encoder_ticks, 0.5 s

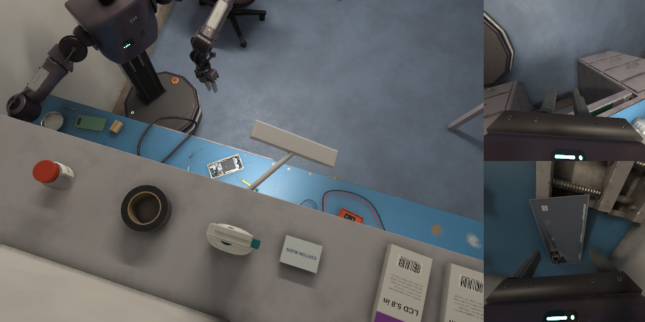R joints 43 78 -36 18 -78 -21 -28, 231 -819 34, -13 -17 -98, 78 -62 1, 96. L joints 76 59 -94 130 -69 -36 -100, 412 176 36, 39 -5 -92, 89 29 36, 30. Torso joints 647. Base. Camera 1109 -254 1459, -21 19 -96, 67 74 0
2538,2938,1638,2256,1163,1813,1730,96,2908,2722,978,3523,1268,1634,908,30,647,0,0,2048

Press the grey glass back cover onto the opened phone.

2550,2920,1634,2224,1182,1806,1707,96,2908,2722,977,3523,1268,1634,908,30,647,0,0,2048
